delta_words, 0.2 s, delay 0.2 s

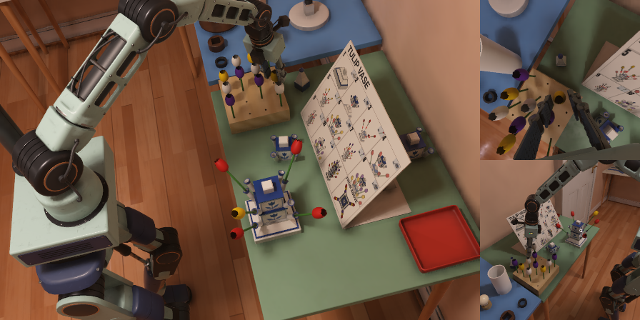R -42 1116 1061, 11 98 17, 84 0 -55, 38. Base. Camera 1212, -11 82 56, 99 13 0

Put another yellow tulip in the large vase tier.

R down 1 tipaway 0 B500500500
